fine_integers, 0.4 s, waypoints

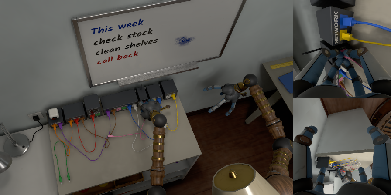R 744 -405 94, 9 49 -86, -59 73 36, 195, tips 0 -110 179, 109 0 179, 0 109 179, -109 0 179. L 871 48 59, 75 5 -66, -41 -74 -53, 9, tips 0 20 178, 9 4 172, -3 -9 172, -20 -4 178. Base. Camera 66 357 1755, 44 -17 -88, -29 -96 4
74387,-40477,9398,-8438,26916,6737,19540,0,-10962,17891,10938,2,17899,1,10944,17897,-10942,2,17898,87126,4772,5864,-24176,9067,-10706,945,0,2001,17753,934,400,17177,-288,-903,17188,-1980,-376,17783,0,0,0

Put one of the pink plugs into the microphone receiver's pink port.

74356,-40470,9427,-8441,26917,6727,19540,0,-10955,17894,10935,2,17900,1,10935,17900,-10935,2,17900,85670,5075,8365,-24194,8902,-10665,2131,0,2456,17707,1835,249,17422,-135,-1890,17432,-2486,-168,17738,-23,0,1
